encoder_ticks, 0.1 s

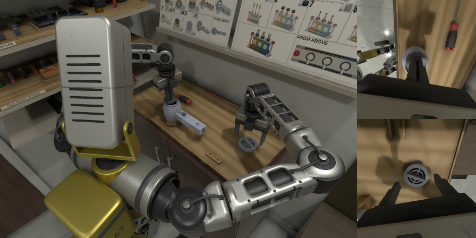R joints 101 46 -95 95 -82 92 -131, 471 -220 68, 0 0 -100, 0 -100 0, 88. L joints 129 29 -118 94 119 -85 122, 453 143 150, 3 7 -100, 92 -38 0, 4. Torso joints 268. Base. Camera -110 -346 683, 58 47 -67, 56 -82 -9
3200,2571,964,3127,1115,3098,553,88,3514,2376,710,3112,3407,1079,3438,4,268,0,0,2048

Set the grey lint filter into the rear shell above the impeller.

3199,2570,964,3125,1115,3098,552,88,3509,2372,710,3108,3405,1083,3438,0,268,0,0,2048
